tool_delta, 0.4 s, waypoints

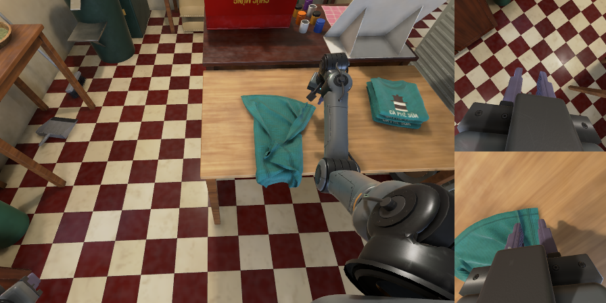R 366 640 658, 12 96 26, 86 3 -51, 29. L -449 563 -2, -44 82 37, 69 5 72, 28. Base. Head -52 58. Camera 1496, 0 85 53, 100 0 0

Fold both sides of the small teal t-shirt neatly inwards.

R505495526498483500495 L500500500 B500500500
